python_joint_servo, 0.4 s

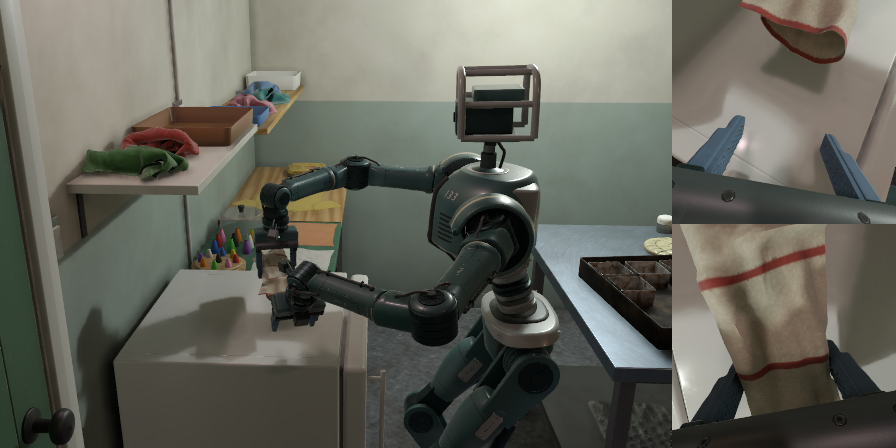R joints 94 7 -95 61 95 -88 -53, 557 -18 101, 2 0 -100, 96 28 1, 75. L joints 67 63 -72 103 102 -58 -39, 489 204 67, 20 -58 -79, -94 -33 0, 78. Torso joints 367. Base. Camera 320 1575 773, 5 -95 -32, -100 -5 0
right.servo_j([1.648, 0.123, -1.651, 1.059, 1.659, -1.538, -0.917])
right.gripper.move(0.075)
left.servo_j([1.163, 1.095, -1.249, 1.791, 1.784, -1.021, -0.681])
left.gripper.move(0.078)
torso.move(0.367)
base.move(0.000, 0.000, 0.000)

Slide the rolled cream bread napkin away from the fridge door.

right.servo_j([1.652, 0.126, -1.648, 1.063, 1.661, -1.544, -0.909])
right.gripper.move(0.074)
base.move(0.000, 0.000, 0.002)
